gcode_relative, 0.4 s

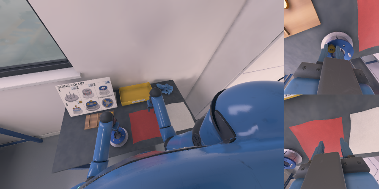R 430 -259 117, 0 1 -100, -15 -99 -1, 54. L 398 71 87, 0 0 -100, -65 -76 0, 25. Base. Camera 97 -28 876, 54 -22 -81, -38 -92 0

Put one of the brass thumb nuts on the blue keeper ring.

T2 G91 G1 X0.1 Y0.3 Z-0.1 A0.0 B0.0 C-13.0 S21.1
